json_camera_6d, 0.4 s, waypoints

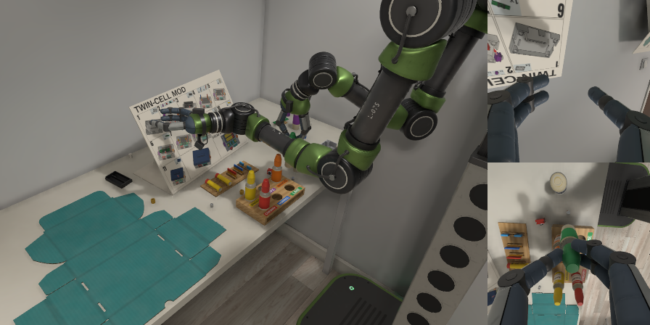R 150 -78 1079, 0 84 55, 83 31 -47, 11, tips 0 -14 144, 12 12 145, -12 17 147. L -240 -126 1008, -97 -12 20, -23 43 -87, 50, tips 0 34 145, 12 -33 147, -12 -33 146. Base. Camera 1545, 3 -82 -57
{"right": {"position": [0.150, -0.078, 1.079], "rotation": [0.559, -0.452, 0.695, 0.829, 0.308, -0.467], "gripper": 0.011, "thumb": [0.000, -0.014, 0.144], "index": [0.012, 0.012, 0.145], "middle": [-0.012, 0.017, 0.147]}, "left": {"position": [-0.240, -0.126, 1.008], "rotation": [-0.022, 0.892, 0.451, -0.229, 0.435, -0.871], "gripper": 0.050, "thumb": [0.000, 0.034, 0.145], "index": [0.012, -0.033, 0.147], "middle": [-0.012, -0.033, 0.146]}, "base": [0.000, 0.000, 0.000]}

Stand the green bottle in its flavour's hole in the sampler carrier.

{"right": {"position": [0.149, -0.020, 1.049], "rotation": [0.236, -0.546, 0.804, 0.971, 0.155, -0.181], "gripper": 0.000, "thumb": [0.000, 0.002, 0.137], "index": [0.012, 0.005, 0.143], "middle": [-0.012, -0.007, 0.136]}, "left": {"position": [-0.271, -0.126, 0.974], "rotation": [-0.066, 0.871, 0.486, -0.225, 0.462, -0.858], "gripper": 0.050, "thumb": [0.000, 0.034, 0.145], "index": [0.012, -0.033, 0.147], "middle": [-0.012, -0.034, 0.146]}, "base": [0.000, 0.000, 0.000]}
